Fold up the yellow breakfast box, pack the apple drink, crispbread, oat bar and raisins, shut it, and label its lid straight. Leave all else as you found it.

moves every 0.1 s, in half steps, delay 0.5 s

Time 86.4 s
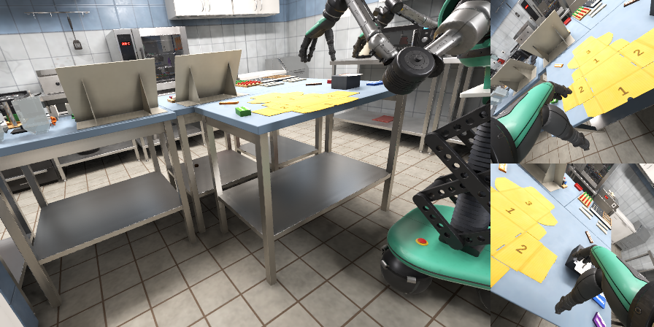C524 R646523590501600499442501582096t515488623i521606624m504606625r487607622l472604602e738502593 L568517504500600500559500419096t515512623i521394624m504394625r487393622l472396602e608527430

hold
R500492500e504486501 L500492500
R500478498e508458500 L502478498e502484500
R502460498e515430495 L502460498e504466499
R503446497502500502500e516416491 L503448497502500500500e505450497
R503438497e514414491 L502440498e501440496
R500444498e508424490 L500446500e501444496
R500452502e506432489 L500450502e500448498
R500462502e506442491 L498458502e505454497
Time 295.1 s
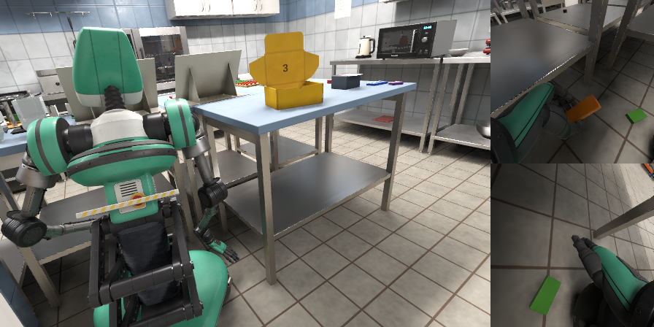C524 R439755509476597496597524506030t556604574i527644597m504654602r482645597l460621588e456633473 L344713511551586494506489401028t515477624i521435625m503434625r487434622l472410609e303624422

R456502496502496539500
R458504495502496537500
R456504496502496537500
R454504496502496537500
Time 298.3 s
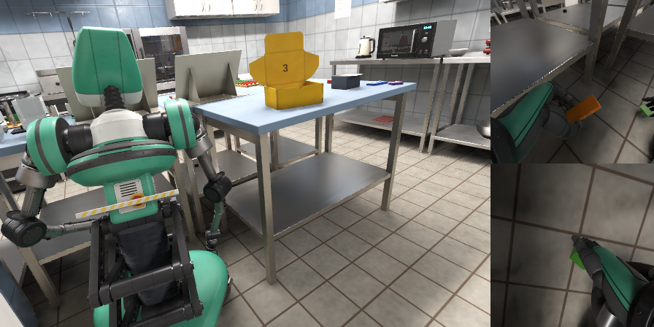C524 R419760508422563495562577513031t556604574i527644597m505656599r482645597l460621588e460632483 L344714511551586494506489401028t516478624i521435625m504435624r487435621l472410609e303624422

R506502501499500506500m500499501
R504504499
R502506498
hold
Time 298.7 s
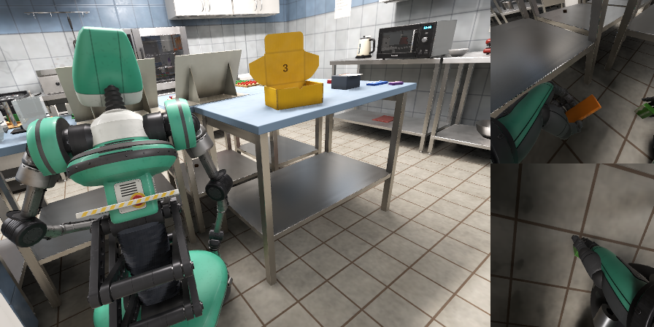C524 R420760508419559495558580513030t556604574i527644597m504654601r482645597l460621588e461631485 L344713511551586494506489401028t516478624i521435625m504435624r487435621l472410609e303624422

hold
hold
hold
hold
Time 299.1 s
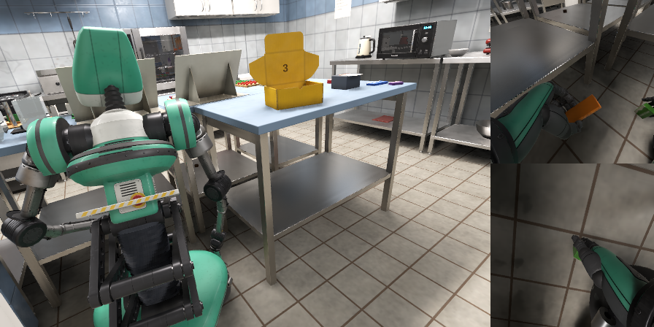C524 R421760508418557495556582513030t556604574i527644597m504653602r482645597l460621588e459632484 L344713511551586494506489401028t516478624i521435625m504435624r487435621l472410609e303624422

hold
Re491504486
R502500500 Lt500489498m500502500r500501500
R504500499e490504481
R510498502e496502489
R512498501e500500490
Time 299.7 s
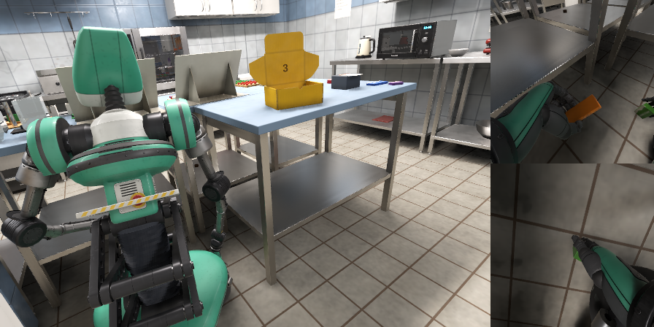C524 R421761508418557495556582513030t556604574i527644597m504653602r482645597l460621588e458632484 L344713511551586494507489401028t516478624i521435625m504435624r487435621l472410609e303624422

R516498501
R516498501
R516498501
R516496501
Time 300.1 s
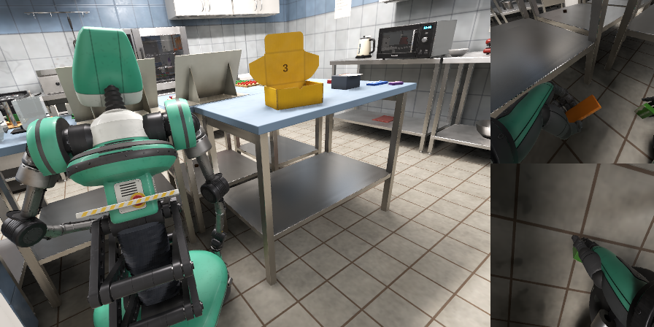C524 R422761508418557495556582512030t556604574i527644597m504653602r482645597l460621588e457633481 L344713511551586494506489401028t515478624i521435625m504435625r487435622l472410609e303624422

R516496501
R518494502500500498500
R514486503498498489500
R507476497500496484500
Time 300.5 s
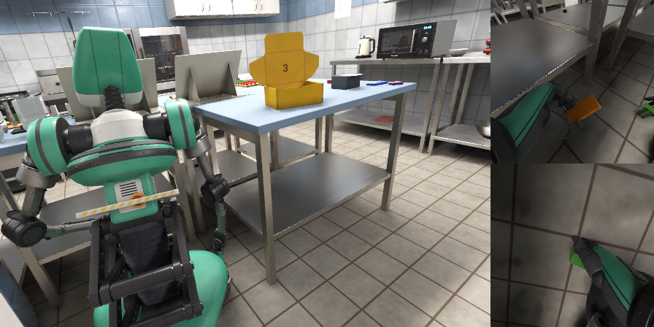C524 R425760508418557495556582512030t556604574i527644597m504653602r482645597l460621588e458633481 L344713511551586494506489401028t515478624i521435625m504435625r487435622l472410609e303624422

R498470498500496480500e552480479
R501472496501496476500e533484470
R507474504501494467500
R510480502500494463500
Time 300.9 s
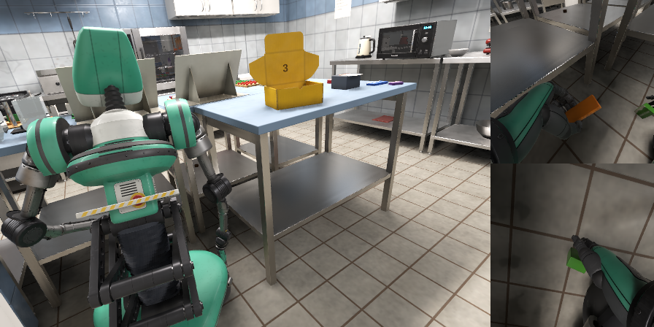C524 R429759509420559494558580512030t556604574i527644597m504653602r482645597l460621588e462631480 L344713511551586494506489401028t515478624i521435625m504435625r487435622l472410609e303624422

R511488505500494461500
R510498502501494459500
R508502502501492459500 Lr500502499
R508504502501492459500
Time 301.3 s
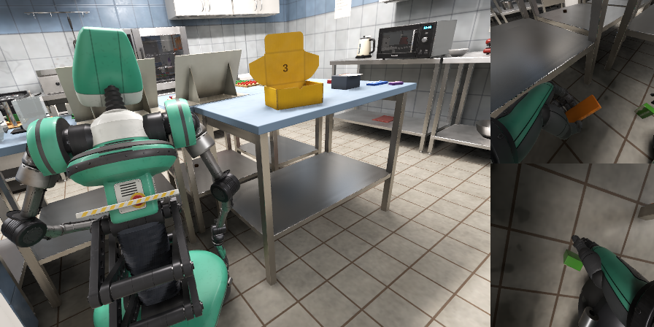C524 R429754508431572491570570515030t556604574i527644597m504653602r482645597l460621588e469628474 L344713511551586494507489401028t515478624i521435625m504435625r487435622l472410609e303624422

R508506500500492461500
R506504499499494469500
R502502500500498484500
hold
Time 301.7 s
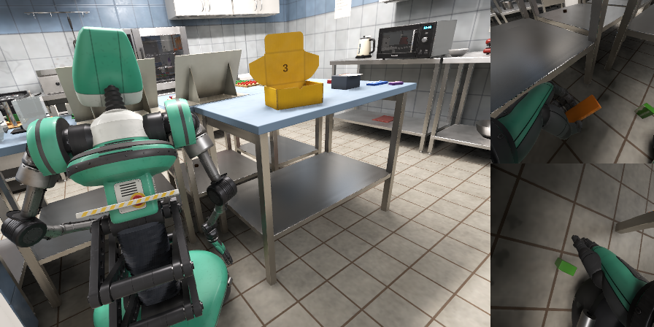C524 R432753508453588488586548519030t556604574i527644597m504653602r482645597l460621588e464630470 L344713511551586494506489401028t515478624i521435625m504435625r487435622l472410609e303624422

hold
hold
Rt503498501i500498502l500499500
Rt518482511i498492509m500494506r501498502
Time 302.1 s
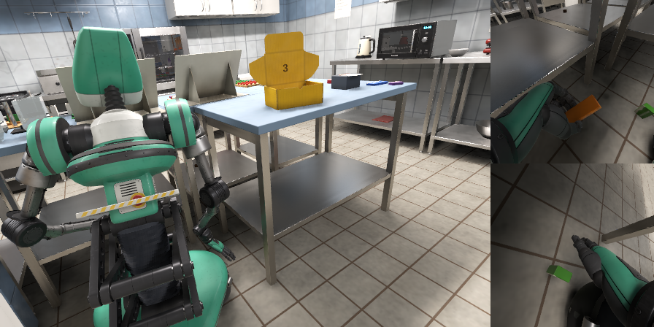C524 R434754509473595487593530522030t556604574i527644597m504653602r482645597l460621588e457632472 L344713511551586494506489401028t515478624i521435625m504435625r487435621l472410609e303624422

Rt521454529i496477520m500480515r502491509l501500500
Rt500426544i495469523m499470519r503482515l505495505
Rt458412539i497477515m499469515r504475517l509490509
Rt445430521m500476507r503475514l509488510
Rt459459504i499493503m500484503r502483508
Rt479483497r501489504l502496503
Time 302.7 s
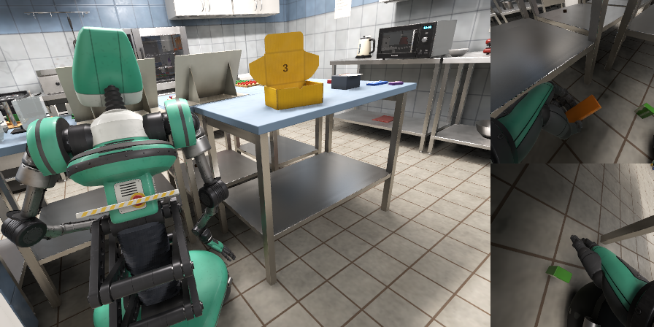C524 R434754509473595487593529522035t567594580i526639603m504649606r483643599l461618591e457632472 L344713511551586494506489401028t515478624i521435625m504435625r487435621l472410609e303624422

Rt490492498l501499501
R500504500500496498500t494505500i500493502m500493501r500492501l501496503
R499512504499492496500t497513501i500488502m500488501r500488501l501492504
R497520505499490496500i500488501m500488500r500487500l501492504
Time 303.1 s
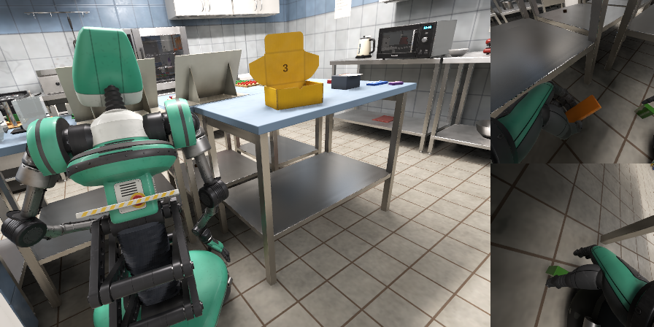C524 R434754509473595487593529522096t530500626i522611622m504612624r487614619l471606601e457632472 L344713511551586494507489401028t515478624i521435625m504435625r487435621l472410609e303624422

R496522507499490496500t500509500i500489499m500489499r500488500l501494503
R499522504499492496500i500492500m500491500r500495500l500494503
R499522504500494498500i500496500m500495500r500495500l500493502
R500522502500496498500t500502498i500498500m500497500l500496501
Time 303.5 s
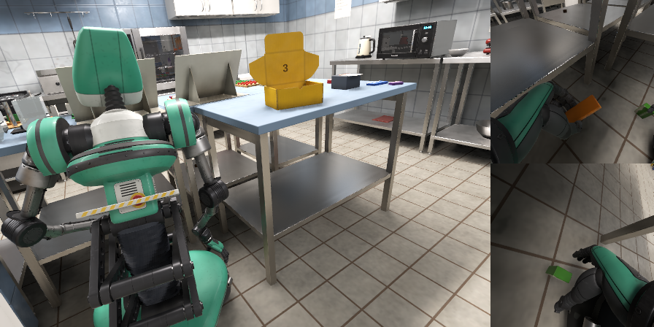C524 R434755509474596486593529524096t515492624i521602625m504603625r487603621l472602604e456633473 L344713511551586494506489401028t515478624i521435625m504435625r487435621l472410609e303624422

R500522502t500499500i500497500m500498500l500498501
R500522502t500505501i500495500m500497500
R500522500t500502500i500501500m500499500
R500518500i500502500
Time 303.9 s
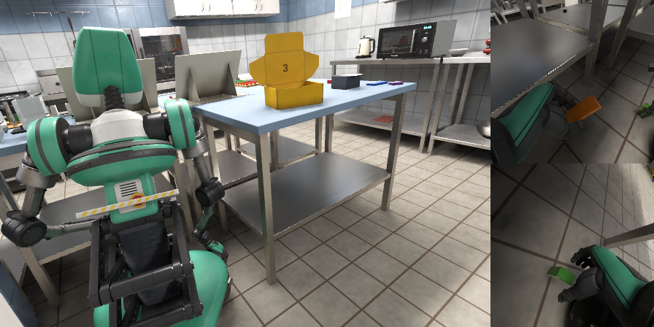C524 R434760510478596484592526529069t515505625i521588625m504589625r487590622l472593608e450634478 L344713511551586494506489401028t515478624i521435625m504435625r487435621l472410609e303624422

Rm500501500
Rt500499500
hold
hold
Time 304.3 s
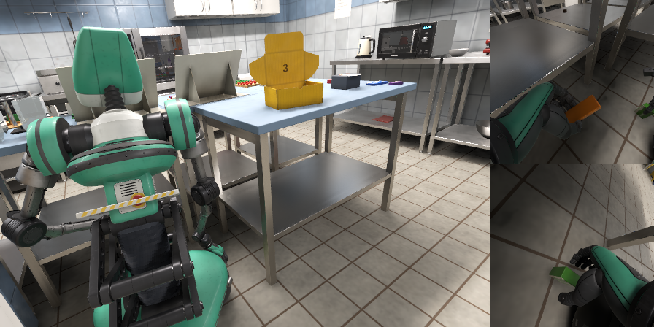C524 R434764510479596484592526531063t515507625i521584626m504586625r488588622l472590609e444635483 L344713511551586494506489401028t515478624i521435625m504435625r487435621l472410609e303624422

Rt500504500i500496500m500495500r500495500l500497500
hold
Rt500504500i500496500m500495500r500495500l500497500
Rt500504500i500495500m500495500r500495500l500496500
Rt500504500i500495500m500495500r500495500l500496500
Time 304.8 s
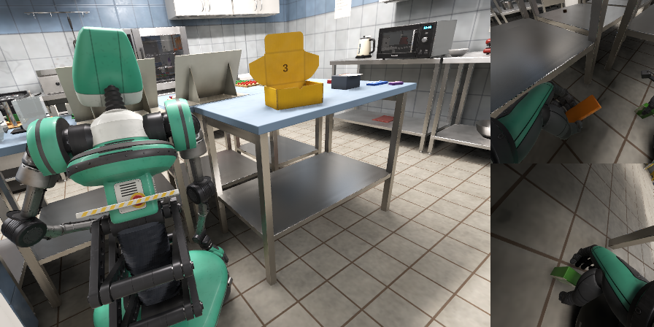C524 R434766510479596484592526531065t515507625i521586626m504587625r488588622l472589609e441635485 L344713511551586494506489401028t515478624i521435625m504435625r487435621l472410609e303624422

Rt500504500i500495500m500495500r500495500l500496500
Rt500504500i500495500m500495500r500495500l500497500
Rt500504500i500495500m500495500r500495500l500496500
Rt500504500i500494500m500495500r500495500
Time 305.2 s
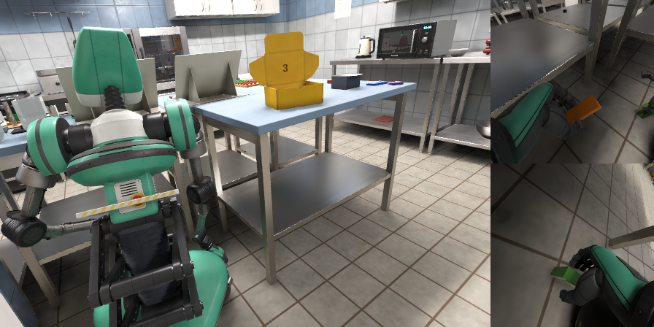C524 R434766510479596484592525531055t515511625i521581626m504580625r488581622l472584610e441635485 L344713511551586494507489401028t515478624i521435625m504435625r487435621l472410609e303624422

Rt500505500i500494500m500495500r500495500l500496500 Lt502489498r500501500
Rt500505500i500494500m500495500r500495500l500496500
Rt499505500i500494500m500495500r500495500l500496500
Rt499505500i500494500m500495500r500495500l500496500
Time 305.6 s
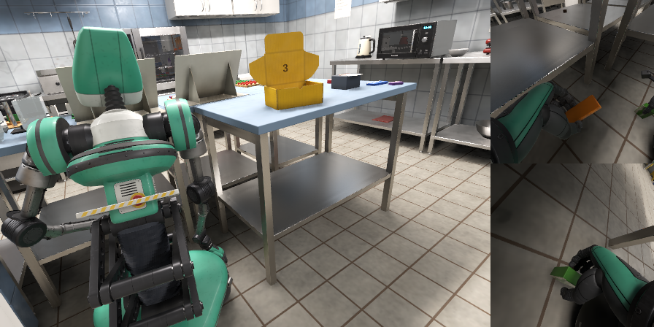C524 R434766510479596484592525531043t515516625i521575626m504574625r488575622l472579610e441635485 L344713511551586494506489401028t515478624i521435625m504435625r487435621l472410609e303624422

Rt500505500i500494500m500495500r500495500l500496500
Rt500506500i500496500m500495500r500495500l500496500
Rt500502499i500498499m500500499r500494500l500494500
Rt501507498i500496498m500499499r500495500l500490500
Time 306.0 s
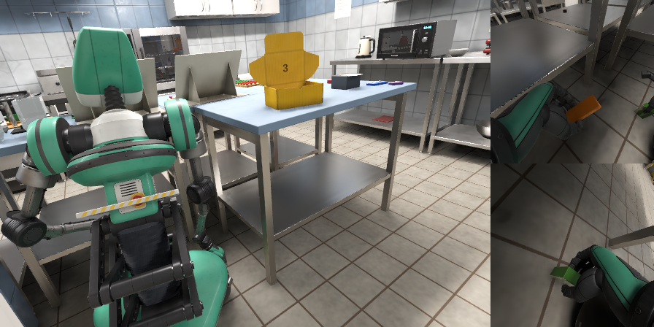C524 R434766510479596484592525531030t515522625i521567626m504567625r488568622l472574610e441635485 L344713511551586494506489401028t516478624i521435625m504435625r487435621l472410609e303624422

Rt501511497i500494498m500498499
Rt501513497i500493498m500497499r500498499
Rt500512497r500498499
Ri500492498 Lt500489498i500506498
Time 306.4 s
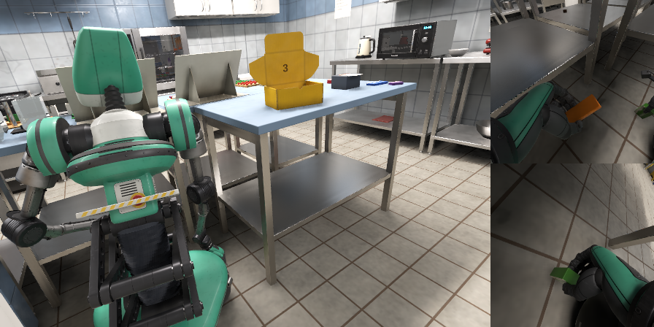C524 R434766510479596484592525531025t515524625i521564626m504564626r488562622l472569610e441635485 L344713511551586494506489401028t516478624i521435625m504435625r487435621l472410609e303624422

hold
Rt499511498
hold
hold
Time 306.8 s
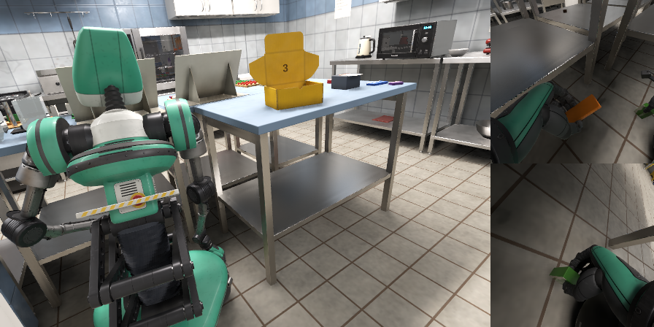C524 R434766510479596484592525531023t516526624i521564625m504563625r487561622l472560610e441635485 L344713511551586494507489401028t516478624i521435625m504435625r487435621l472410609e303624422

R502488500
R502476500
R502462502
R501452506
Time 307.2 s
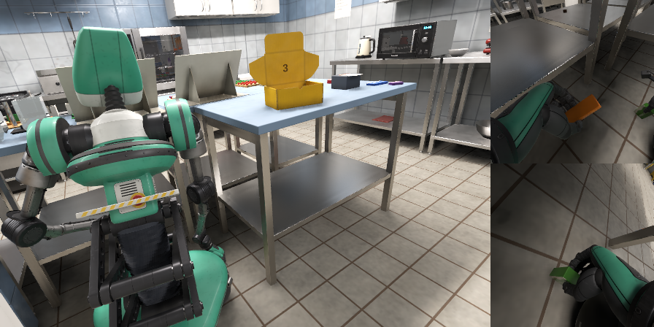C524 R434766510479596484592525531023t515526624i521563626m504563625r487561622l472560610e441635485 L344713511551586494506489401028t516478624i521435625m504435625r487435621l472410609e303624422

R503438513
R502426521
R501418525
R500418527
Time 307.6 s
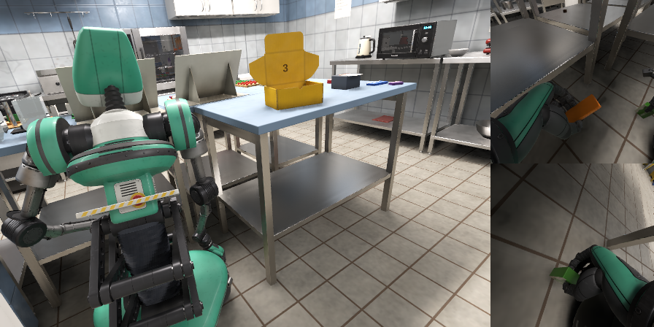C524 R434762510479596484592525531023t515526624i521563626m504563625r487561622l472560610e448635480 L344713511551586494506489401028t516478624i521435625m504435625r487435621l472410609e303624422

R502420527
R502420529e545482489
R502418527e544482495
R503424525500498500500
